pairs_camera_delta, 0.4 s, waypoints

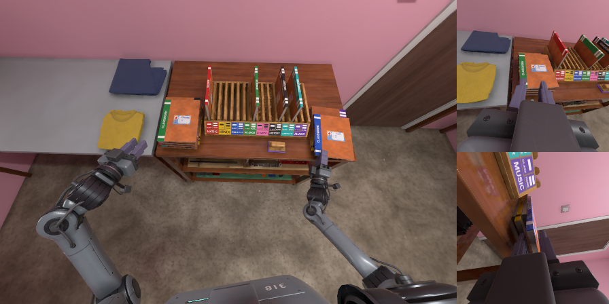R 452 11 798, 30 -89 34, 0 -36 -93, 28. L -317 -28 584, 22 -66 72, 97 22 -9, 28. Base. Camera 789, 0 -36 -93

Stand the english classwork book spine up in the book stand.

R: position x=+0 y=+0 z=+0 grip=-28 | L: position x=+0 y=+0 z=+0 | base forward=+0 left=+0 turn_left=+0.0
